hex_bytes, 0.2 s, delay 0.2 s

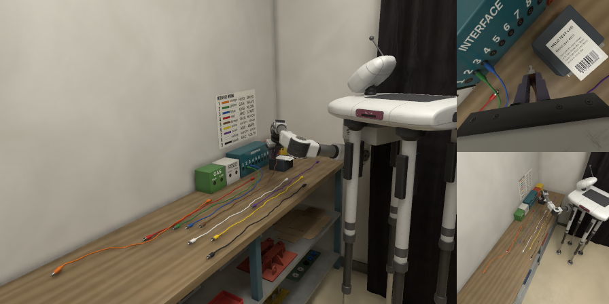R 236 554 1909, -14 91 40, 94 0 33, 13. Base. Camera 668, -2 26 97, 100 7 0

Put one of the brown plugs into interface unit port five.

89C7BB8788B67F6661FFB800800800
